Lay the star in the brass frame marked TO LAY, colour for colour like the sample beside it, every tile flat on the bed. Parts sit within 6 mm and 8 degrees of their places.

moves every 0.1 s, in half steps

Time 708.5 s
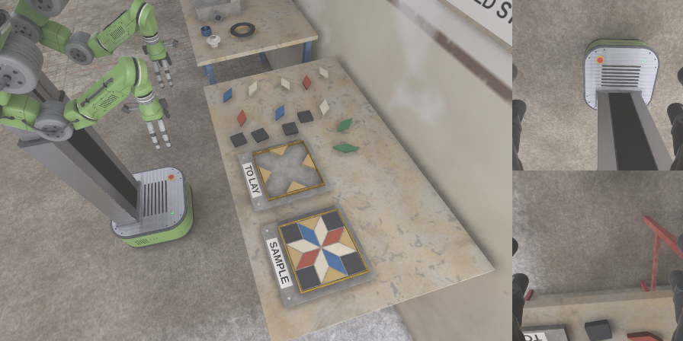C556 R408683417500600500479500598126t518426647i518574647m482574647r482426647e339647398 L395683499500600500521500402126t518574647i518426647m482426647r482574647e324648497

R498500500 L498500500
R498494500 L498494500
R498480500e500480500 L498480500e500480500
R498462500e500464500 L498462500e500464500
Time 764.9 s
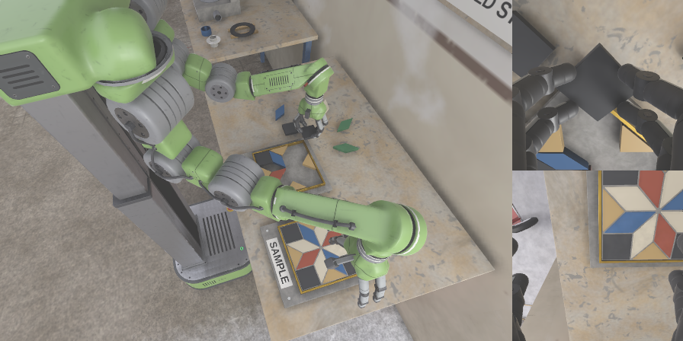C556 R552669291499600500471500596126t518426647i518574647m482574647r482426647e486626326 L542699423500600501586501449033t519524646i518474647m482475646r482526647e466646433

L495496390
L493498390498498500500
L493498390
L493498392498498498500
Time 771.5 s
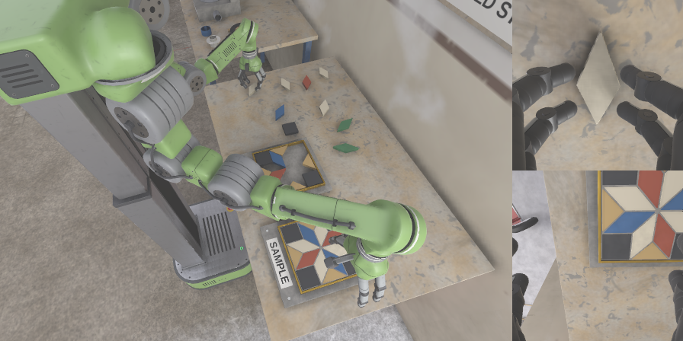C556 R552669291499600500471500596126t518426647i518574647m482574647r482426647e486626326 L487709507500600500594500467035t518525646i518475646m482475646r482525646e434654451

L498510498t500497500i500502500m500502500r500497500
L498506500t500495499i500506499m500506499r500494499
Lt501500500i500500501m500500501r500499500
Lt500501501i500500501r500502501
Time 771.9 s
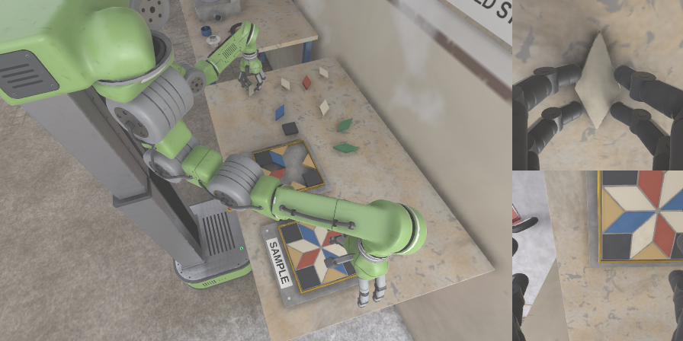C556 R552669291499600500471500596126t518426647i518574647m482574647r482426647e486626326 L487711506500600500594500466026t518521646i518479646m482479646r482520646e434655450

Lt500500501i500500501m500499501r500500501
Lt500493501i500507501m500507501r500493501
Lt500491500i500509500m500509500r500492500
Lt500497498i500505498m500505498r500495498
Lt500496497i500508496m500507496r500493496
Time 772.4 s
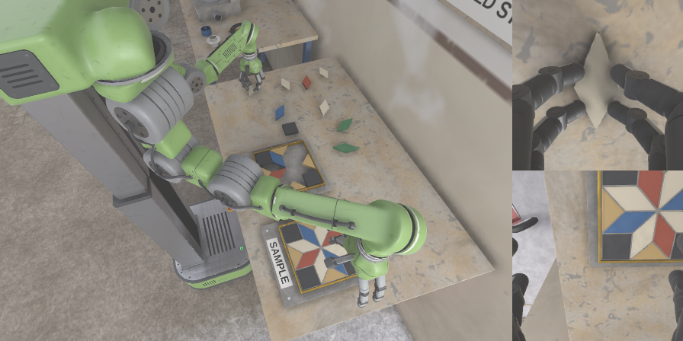C556 R552669291499600500471500596126t518426647i518574647m482574647r482426647e486626326 L487711506500600500594500466019t518517647i518482647m482482647r482517647e434654450

Li500506497r500495497
Lt500494498i500510497m500510497r500490497
Lt500494499i500511497m500511497r500488497
hold
L498500500
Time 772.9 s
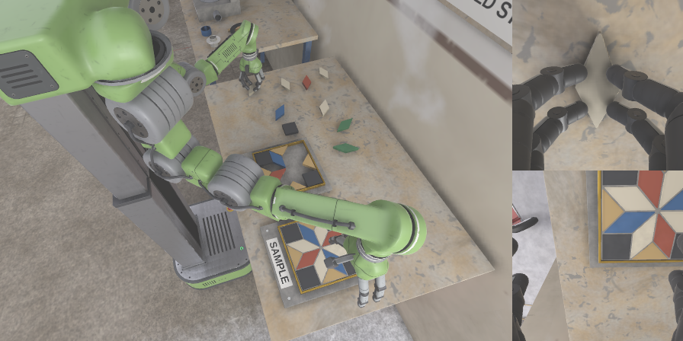C556 R552669291500600500471500596126t518426647i518574647m482574647r482426647e486626326 L487710506500600500594500466015t518514645i518484646m482484646r482516646e434654450

L500486498
L506468492
L520450478500498500500
L534444458
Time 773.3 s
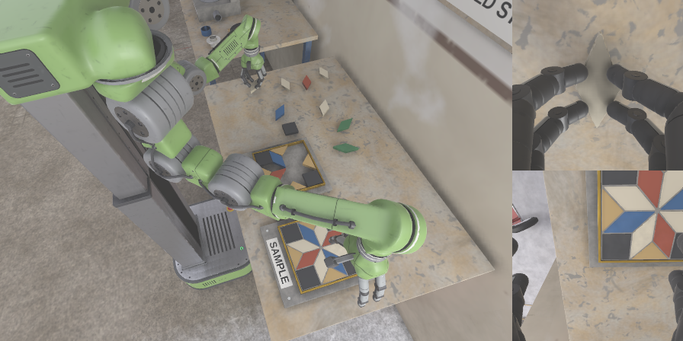C556 R552669291499600500471500596126t518426647i518574647m482574647r482426647e486626326 L490703503500600500595500467015t518515646i518484646m482484646r482517647e435653450

L549456437500496500500
L559478419500494500500
L561492411498494500500
L557498407498496500500
